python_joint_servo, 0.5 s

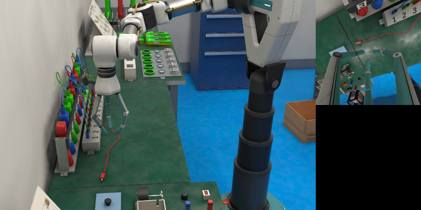R joints 78 17 -83 80 78 -91 -133, 646 -15 166, -1 0 -100, -97 -26 0, 30, tips 0 -21 199, 18 11 200, -19 11 200. Torso joints 448. Base. Camera 1041 1111 863, -41 -79 -45, -89 46 0
arm.servo_j([1.356, 0.291, -1.448, 1.391, 1.356, -1.590, -2.319])
arm.gripper.move(0.030)
arm.move_thumb(0.000, -0.021, 0.199)
arm.move_index(0.018, 0.011, 0.200)
arm.move_middle(-0.019, 0.011, 0.200)
torso.move(0.448)
base.move(0.000, 0.000, 0.000)

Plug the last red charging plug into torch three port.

arm.servo_j([1.274, 0.046, -1.449, 0.918, 1.264, -1.471, -1.903])
arm.gripper.move(0.029)
arm.move_thumb(0.000, -0.021, 0.200)
arm.move_middle(-0.019, 0.010, 0.200)
